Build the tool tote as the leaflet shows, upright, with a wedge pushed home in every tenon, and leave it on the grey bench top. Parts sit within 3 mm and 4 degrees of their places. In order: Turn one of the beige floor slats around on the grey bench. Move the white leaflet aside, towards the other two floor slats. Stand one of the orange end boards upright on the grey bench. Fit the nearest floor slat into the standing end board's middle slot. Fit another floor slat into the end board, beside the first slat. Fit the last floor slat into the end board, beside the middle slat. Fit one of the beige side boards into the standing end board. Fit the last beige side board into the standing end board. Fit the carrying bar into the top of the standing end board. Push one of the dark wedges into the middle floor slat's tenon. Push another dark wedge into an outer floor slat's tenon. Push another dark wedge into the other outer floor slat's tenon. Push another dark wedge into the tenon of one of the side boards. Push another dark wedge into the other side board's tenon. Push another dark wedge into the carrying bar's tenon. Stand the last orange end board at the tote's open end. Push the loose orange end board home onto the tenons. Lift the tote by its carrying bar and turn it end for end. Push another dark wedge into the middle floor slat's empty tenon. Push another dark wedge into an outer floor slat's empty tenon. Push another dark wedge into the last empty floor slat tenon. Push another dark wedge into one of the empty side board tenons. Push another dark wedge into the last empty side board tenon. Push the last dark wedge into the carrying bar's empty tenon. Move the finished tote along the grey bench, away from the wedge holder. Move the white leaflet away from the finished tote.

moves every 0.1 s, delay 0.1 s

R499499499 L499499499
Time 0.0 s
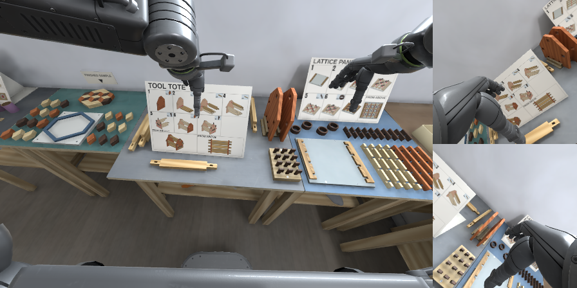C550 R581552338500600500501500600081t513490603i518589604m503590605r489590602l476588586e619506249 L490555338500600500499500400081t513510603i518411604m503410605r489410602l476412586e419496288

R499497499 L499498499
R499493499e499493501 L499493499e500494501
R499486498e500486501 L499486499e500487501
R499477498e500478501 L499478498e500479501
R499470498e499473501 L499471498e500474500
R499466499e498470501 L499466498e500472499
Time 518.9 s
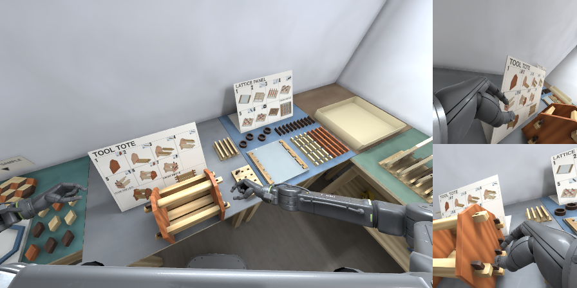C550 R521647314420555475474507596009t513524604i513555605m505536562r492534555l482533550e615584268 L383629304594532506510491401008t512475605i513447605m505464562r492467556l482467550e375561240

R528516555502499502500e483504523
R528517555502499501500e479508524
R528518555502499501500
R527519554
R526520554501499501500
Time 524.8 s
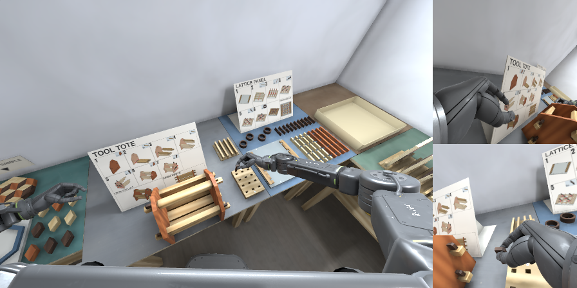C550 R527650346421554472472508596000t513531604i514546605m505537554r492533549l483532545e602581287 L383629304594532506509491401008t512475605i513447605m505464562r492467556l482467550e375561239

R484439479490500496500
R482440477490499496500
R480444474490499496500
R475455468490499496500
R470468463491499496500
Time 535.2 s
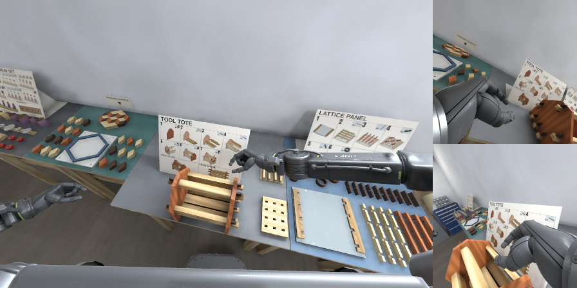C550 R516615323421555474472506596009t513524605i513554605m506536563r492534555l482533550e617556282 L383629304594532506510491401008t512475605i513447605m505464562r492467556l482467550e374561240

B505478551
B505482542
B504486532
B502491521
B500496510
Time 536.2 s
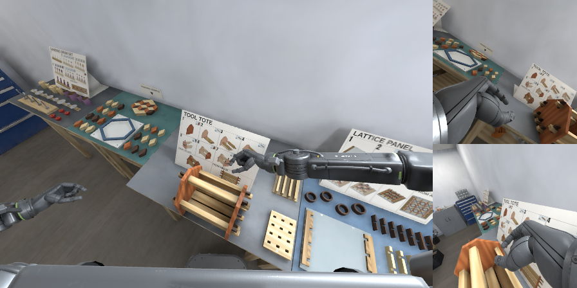C550 R517615323421556474472506596009t513524605i513554605m506536563r492534555l482533550e617556282 L383629304594532506510491401008t512475605i513447605m505464562r492467556l482467550e375561240

Ri500501501
Rt500495501i500507502m499500505
Rt499484502i500518502m498507523
Rt500472500i505528500m497527538
Rt500471498i505525498m499544536
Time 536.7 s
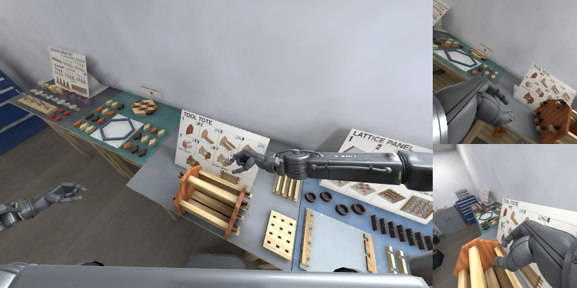C550 R517615323421555474472506596025t512515606i513567607m505538577r492534555l482533550e617556282 L383629304594532506510491401008t512475605i513447605m505464562r492467556l482467550e375561239

Rt501479497i505517497m500546520
Ri504508498m503527504
Rt500496499m502514499
hold
hold
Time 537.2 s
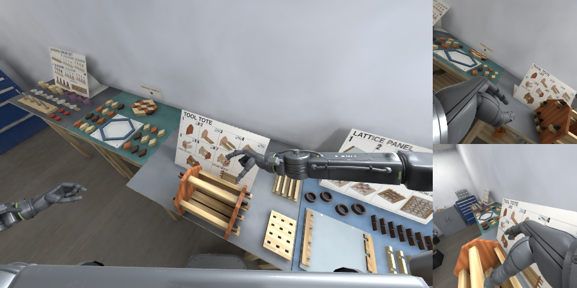C550 R517615323421555473472506596081t513490603i520589605m505586605r492534555l482533550e617556282 L383629304594532506510491401008t512475605i513447605m505464562r492467556l482467550e375561239

R495490502501502497500t500504501i500496501m500495500
R489480505503504492500t500509501i500491501m500488500
R481467510504507487500t500512501i500488500m500488500
R475457513505510483500t500513500i500492499m500488500
R471451516505511480500t500512500i500492499m500495500e460431534
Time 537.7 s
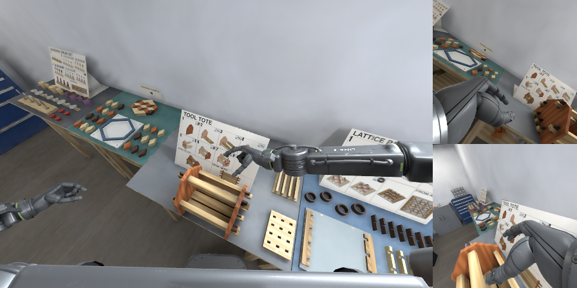C550 R513610325424561478476505597069t513497604i520579606m505579605r492534555l482533550e614549286 L383629304594532506510491401008t512475605i513447605m505464562r492467556l482467550e374561239

R469449515505512478500t500505500m500495500e449424531
R468450514504512477500t500503500i500499500m500499500e436422526
R468456509503512476500t500508500i500497500m500495500r500500499l500500499
R473481495502512476500t500502500i500498500m500498500r500499500l501500500
R480508480502512476500t500505500i500496500m500497500
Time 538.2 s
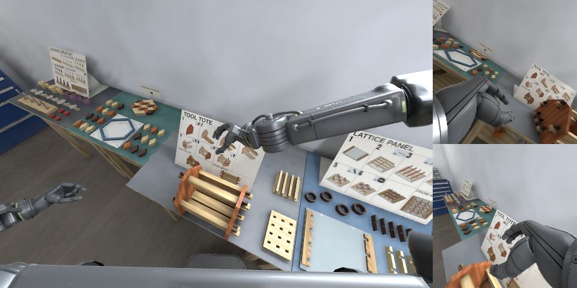C550 R501591332443582493493504600051t513509604i520572605m505572605r492534555l482533550e594520298 L383630304594532506510491401008t512475605i513447605m505464562r492467556l482467550e375561239

R489532470501512477500t500498500i500499500m500499500r500500501e440501524
R496543466501512477500t500498500e442517526
R499548465499512477500e441527525
R500550464499512477500e437529522
R500551465498512477500
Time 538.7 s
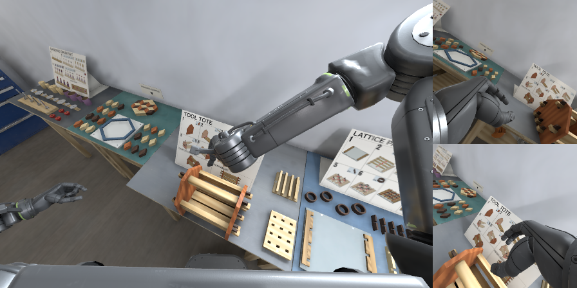C550 R498604321475597502513502599047t513510604i520569605m505569605r492534556l483533550e565520308 L383629304594532506510491401008t512475605i513447605m505464562r492467556l482467550e375561239

R500551467497511479500
R500547474497509483500
R501541482498506489500e461530504
R502527489
hold
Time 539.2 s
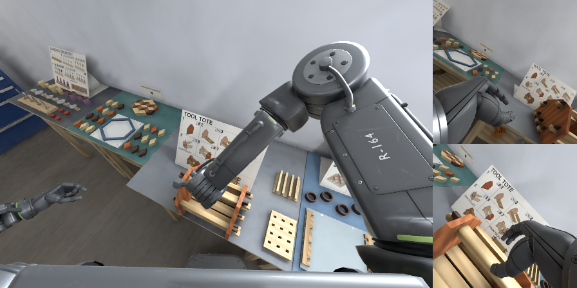C550 R498621311498600500526500597047t513509604i520569605m505569605r492534556l483533550e548531311 L383630304594532506510491401008t512475605i513447605m505464562r492467556l482467550e375561239

hold
hold
hold
R500500499
hold
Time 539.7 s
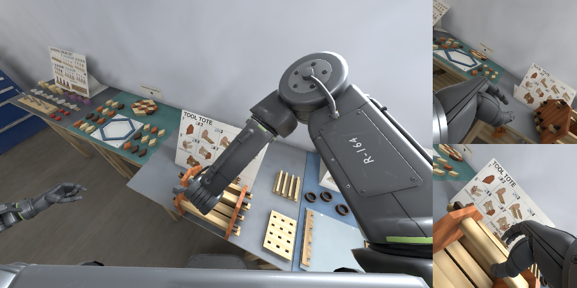C550 R499625310500600500527500596047t513509604i520569605m505569605r492534556l483533550e544533312 L383630304594532506510491401008t512475605i513447605m505464562r492467556l482467550e375561239

R501504500
R502513500
R502520500
R501523500
R501522500
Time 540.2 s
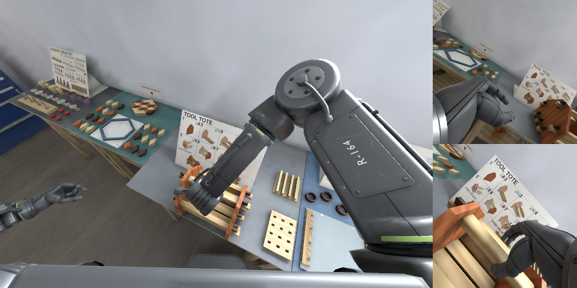C550 R499629310500600500527500596047t513509604i520569605m505569605r492534556l483533550e544536312 L383630304594532506510491401008t512475605i513447605m505464562r492467556l482467550e375561239

R501520499e497521501
R501515499e499516501
R502509499e501510501
hold
hold
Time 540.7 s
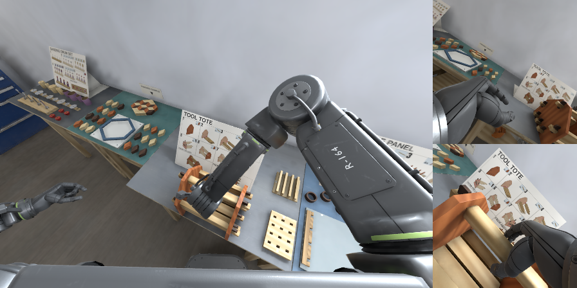C550 R499636311500600500527500596047t513509604i520569605m505569605r492534555l483533550e543543312 L383629304594532506510491401008t512475605i513447605m505464562r492467556l482467550e375561239

hold
hold
Rt500503500i500497500m500497500
Rt500505500i500495500m500495500
Ri500495500m500495500
Rt500505500i500495500m500495500
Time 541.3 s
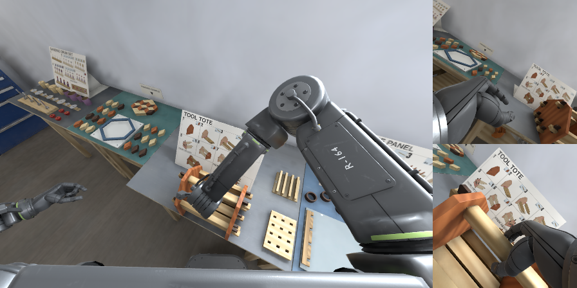C550 R499636311500600500527500596041t513512605i520566605m505566605r492534555l483533550e543543312 L383630304594532506510491401008t512475605i513447605m505464562r492467556l482467550e375561239

Rt500504500i500495500m500495500
Rt500504500i500495500m500495500
Rt500504500i500495500m500495500
Rt500504500i500495500m500495500
Rt500504500i500495500m500495500
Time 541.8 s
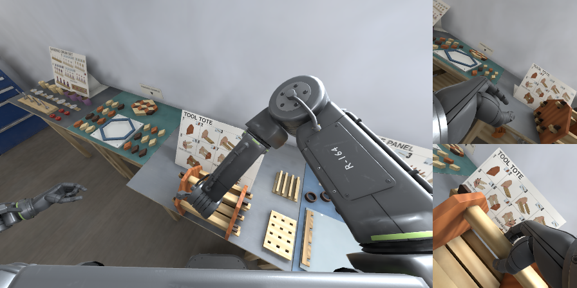C550 R499636311500600500527500596028t513518605i520559605m505558605r492534555l483533550e543543313 L383630304594532506510491401008t512475605i513447605m505464562r492467556l482467550e375561239

Rt500499500i500495500m500495500
Ri500495500m500495500
Ri500495500m500495500
Ri500495500m500495500
Ri499500500m500495500
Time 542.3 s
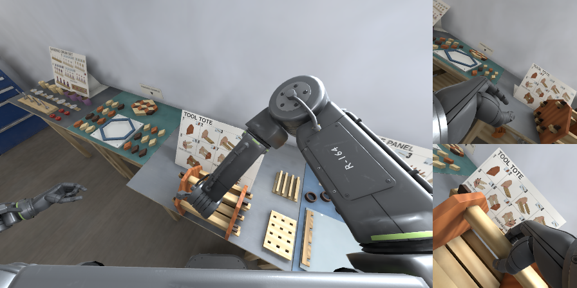C550 R499636311500600500527500596022t513517605i520552606m505551605r492534555l483533550e543543312 L383630304594532506510491401008t512475605i513447605m505464562r492467556l482467550e375561239

Ri500501500m500495500
Rm500495500
Rt500509499i500495499m500497498r500500501
Rt501521495i498488497m499492495r500500499l500500498
Rt503531489i497483494m499487492r500500498
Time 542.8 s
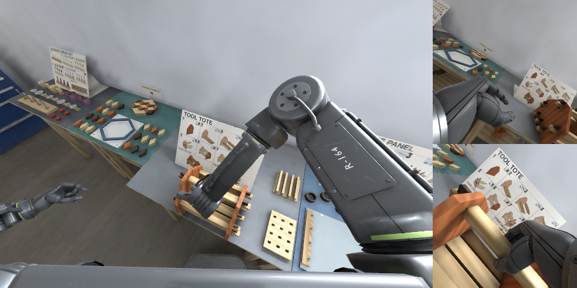C550 R499636311500600500527500596016t513520605i520551606m505546605r492534554l483533550e543543312 L383630304594532506510491401008t512475605i513447605m505464562r492467556l482467550e375561239

Rt503532487i497484493m499486491r500500498l500500498
Rt503533486i497484493m499486492r500500498l500500498
Rr500501498
Rl500500498
Rr500500498l500500498
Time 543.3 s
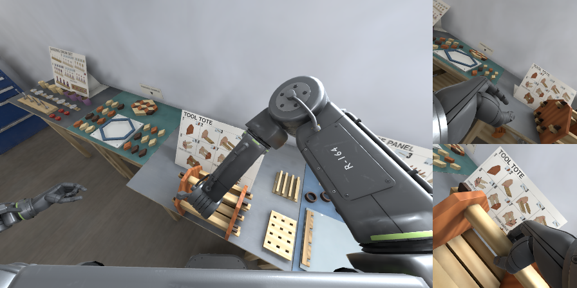C550 R499637310500600499526501596010t514522604i517547604m506543604r492537549l482533546e543543312 L383630304594532506510491401008t512475605i513447605m505464562r492467556l482467550e375561239

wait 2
Rt501531487m498489493l500501498
hold
R500497499
hold
Rt500531487m501490494r500499499l500501499
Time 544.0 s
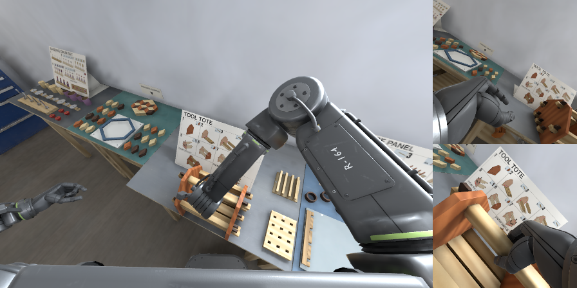C550 R499637310500600499526501596010t514523604i517548604m503543604r492537548l482534543e543543312 L383630304594532506510491401008t512475605i513447605m505464562r492467556l482467550e375561239

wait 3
R501497498501500500500t500531487l501498502
hold
hold
Rl501499502
hold
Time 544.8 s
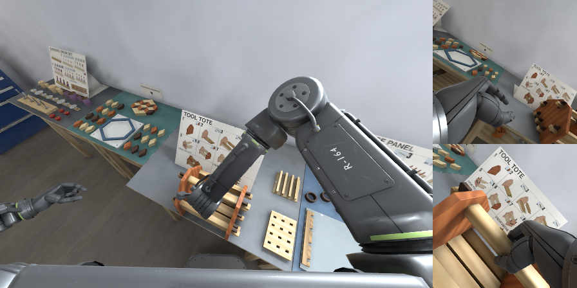C550 R499637310500600499526501596010t514523604i517547604m506543604r491537548l483532545e543543312 L383630304594532506510491401008t512475605i513447605m505464562r492467556l482467550e375561239

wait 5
R501496498
R500488496e497489499
R499477494e494479497
R499461495e499465496
R500445497e507456494
R502436500e515451492
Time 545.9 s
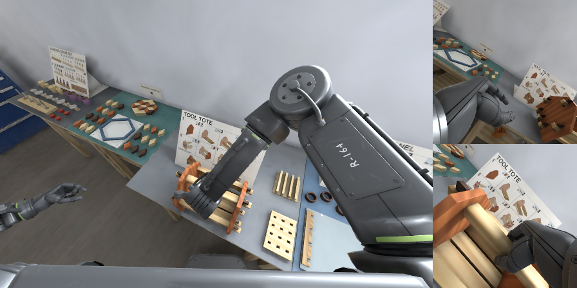C551 R498627309500600500526500596010t513523604i517547604m506543604r492537547l483532546e543534311 L383630304594532506509491401008t512475605i513447605m505464562r492467556l482467550e375561239

R504433503e519449489
R504434504500499500500e517445484
R504434505e510436474
R504434505e505427464
R503435504e506431459
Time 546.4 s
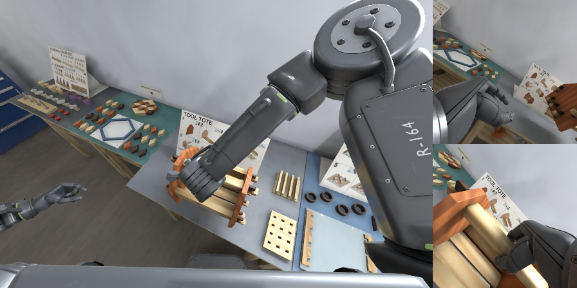C551 R499605311500600500526500597009t513523604i517547604m506543604r492537547l483532546e549517307 L383630304594532506509491401008t512475605i513447605m505464562r492467556l482467550e375561239

R503435504e515444462
R503435504e521457466
R505435505e521460463
R506435506e522465465
R508436510e526473469
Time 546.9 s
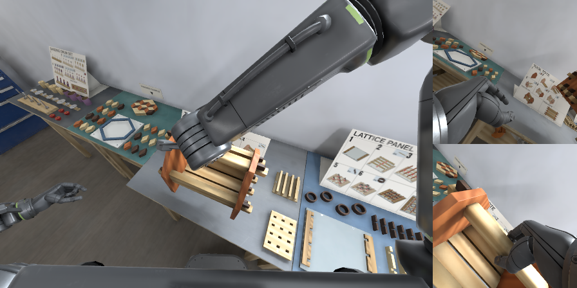C550 R500580314501600500526500597009t513523604i517547604m506543604r492537547l483532546e555494293 L383630304594532506509491401008t512475605i513447605m505464562r492467556l482467550e375561239

R511440515e530483477
R519450525e529488480
R527461534e527492484
R533474541e526499491
R537485545e526507500
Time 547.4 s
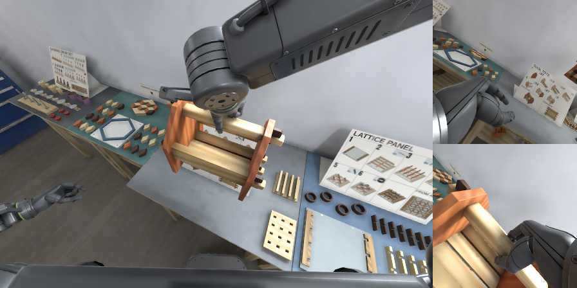C550 R506561323500600499526501597009t513523604i517547604m506543604r492537547l483532546e567486283 L383630304594532506509491401008t512475605i513447605m505464562r492467556l482467550e375561239

R538492546e525512505
R538496547e527518511
R538497547
R539497546
R539497546
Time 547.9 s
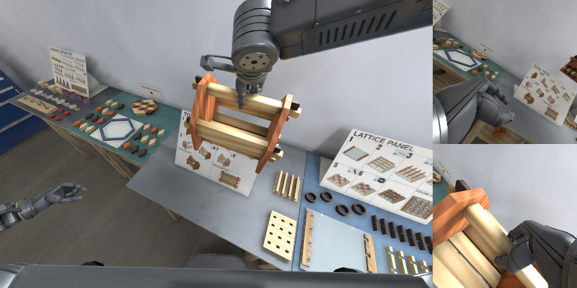C551 R522559344500600499526501597009t513523604i517547604m506543604r492537547l483532546e580492285 L383630304594532506510491401008t512475605i513447605m505464562r492467556l482467550e375561239

R539496546
R538496547e512518510
R538496547e512522513
R538496547e512526516
R538496547e509526516
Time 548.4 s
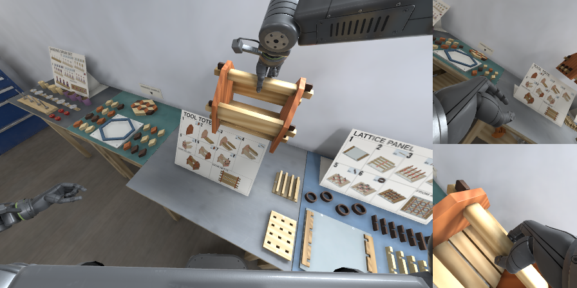C551 R535559362500600499526501597009t513523604i517547604m506543604r492537547l483532546e585499289 L383629304594532506510491401008t512475605i513447605m505464562r492467556l482467550e375561239

R538497547e504524516
R538497546e499522516
R538497546e494521517
R537500545e491523519
R534509543e489526520
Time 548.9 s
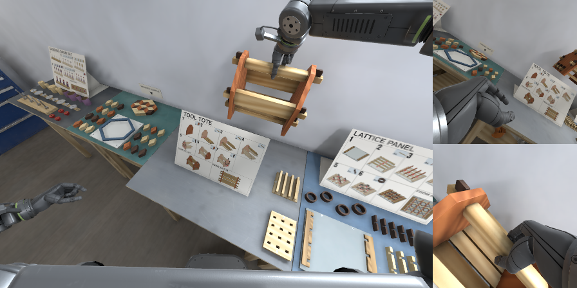C551 R552560384500600498526502597009t513523604i517547604m506543604r492537547l483532546e586510296 L383629304594532506510491401008t512475605i513447605m505464562r492467556l482467550e374561239

R530521538e488529521
R523535528e491530518
R515545517e497533515
R508552508
R503555502
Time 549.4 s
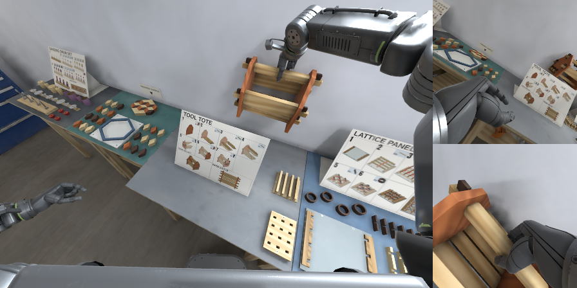C551 R561572395500600499526501597009t513523604i517547604m506543604r492537547l483532546e584520302 L383629303594532506510491401008t512475605i513447605m505464562r492467556l482467550e374561238

R500557498
R500557497
R500557497
R500557498
R500557498
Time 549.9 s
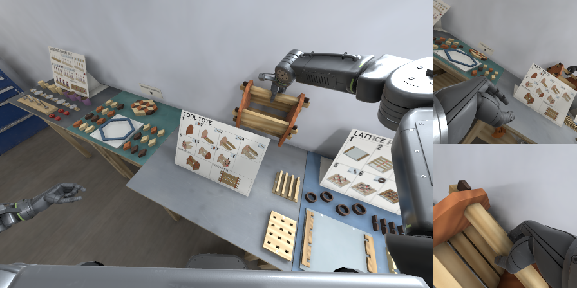C551 R561597396500600499526501597009t513523604i517547604m506543604r492537547l483532546e585532305 L383629304594532506510491401008t512475605i513447605m505464562r492467556l482467550e374561239

R500557497
R500557496
R500555495
R499549495
R499540495
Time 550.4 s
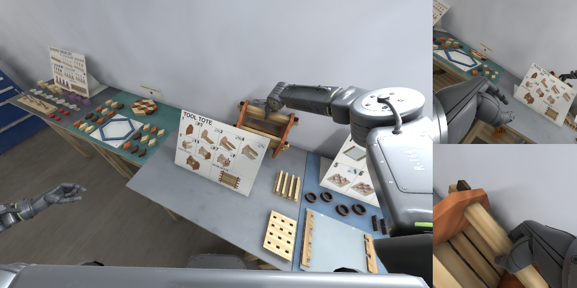C551 R561624395500600499526501597009t513523604i517547604m506543604r492537547l483532546e581549308 L383629304594532506510491401008t512475605i513447605m505464562r492467556l482467550e374561238

R499525495
hold
hold
hold
hold
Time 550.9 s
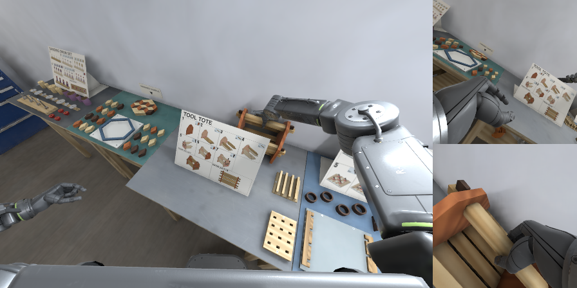C551 R560631395500600499526501597009t513523604i517547604m506543604r492537547l483532546e580554308 L383629303594532506510491401008t512475605i513447605m505464562r492467556l482467550e374561238

R501495498501500500500
hold
hold
R500497498499501500500
R500499498498502500500
R500502498497502499500
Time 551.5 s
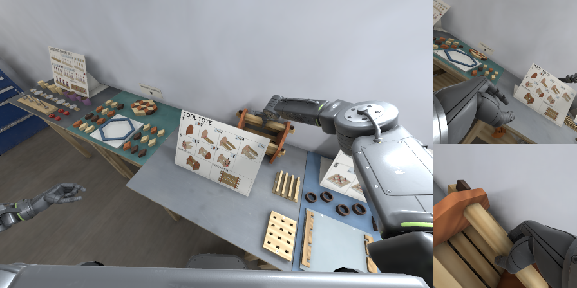C551 R560632395500600499526501596009t513523604i517547604m506543604r492537547l483532546e579554308 L383629304594532506510491401008t512475605i513447605m505464562r492467556l482467550e374561238

R500503498496502499500
R500504497496502499500
R500504497497502499500
R500504497498502499500
R500504497
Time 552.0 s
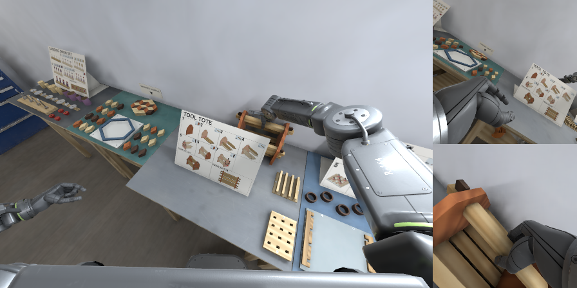C551 R560635395502600493529506595009t513523604i517547604m506543604r492537547l483532546e575558309 L383629303594532506510491401008t512475605i513447605m505464562r492467556l482467550e374561238

R501502498
hold
hold
hold
hold
hold
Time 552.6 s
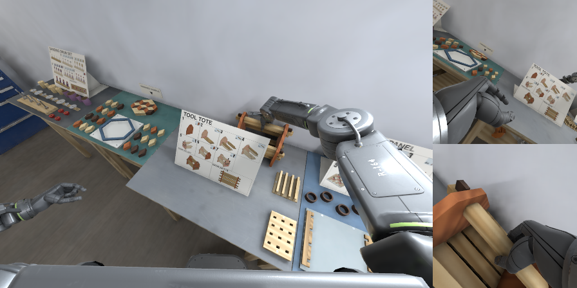C551 R560637395502600493530506595009t513523604i517547604m506543604r492537547l483532546e573559309 L383629304594532506510491401008t512475605i513447605m505464562r492467556l482467550e375561239

R501500497t500524492i500489496m498492496
Rt500508498i500496499m499497499
Rt500499500i500501500m501500500
Rt500499500m501501500
Rt500499500i499501500m501502499
Rt500498500i499502500m500502499
Rt500495500i499506500m500507499r500500501l500500501
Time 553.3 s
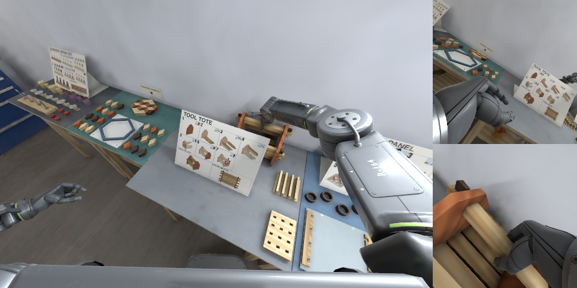C551 R560637395502600493530506595014t513521604i517549605m507545605r492537547l483532546e573560310 L383629304594532506510491401008t512475605i513447605m505464562r492467556l482467550e375561239

Rt500490500i501513500m500516500r500499502l500500502
Rt500487500i502517500m499526499r500498504l500500503
R501500498t500492500m500520500r500497508
Rt500498500i502507500m499509500l500501502
Rm499500501r500500506l500500501
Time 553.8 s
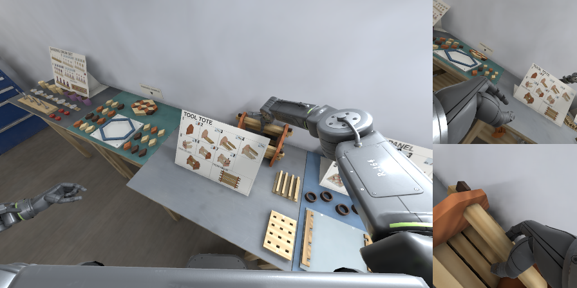C550 R560636396502600493530506595048t513508604i519568605m506571604r492534552l482532549e574559310 L383629304594532506510491401008t512475605i513447605m505464562r492467556l482467550e375561239

Rr500500506l500500501
Rr500500506l500500501
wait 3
Rr499501503
R501503498t500502500i500498500m500498500r499501502
R501496498t500507500i500493500m500493500r500501500
R501487498t500512500i500488500m500488500r500501499
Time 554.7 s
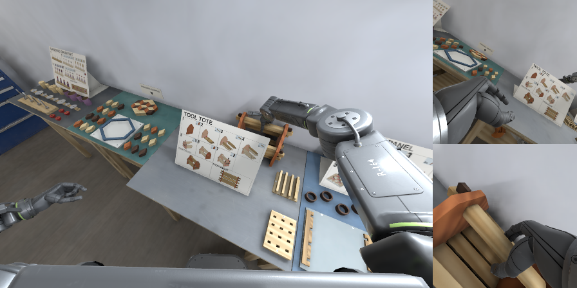C550 R560636396503600493530505595045t513510604i520568605m505568605r491533557l482533550e574559311 L383629304594532506510491401008t512475605i513447605m505464562r492467556l482467550e375561240

R500476498499500501500t500506500i500497500m500498500
R497467497t501517497i499493499m500493498r500500497l500500498e508476501
R488465494498501501500t502527491i499487497m500488496l501500498e502474502
R478467491496502502500t503530488i498484496m500484495r500500497
R464470489493503504500t502521491i499487496m500488496l501501498
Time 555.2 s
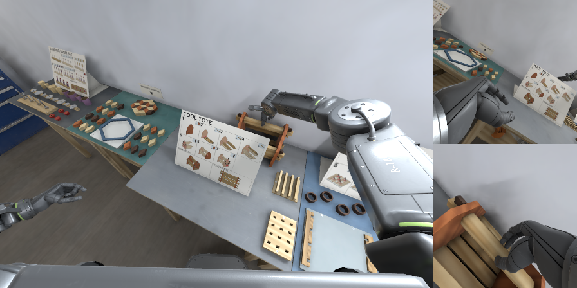C550 R559627395502600492530507595014t513529602i519556605m505556604r492534554l482533549e576552310 L383629304594532506509491401008t512475605i513447605m505464562r492467556l482467550e375561239

R454471486491504504500t498481506i501507502m500506503r500500502l500500501
R445471484490505505500r500500502
R441471483490505506500
R439471482490505506500t500492502r500500501l500500501
R438471482490505506500e460489505
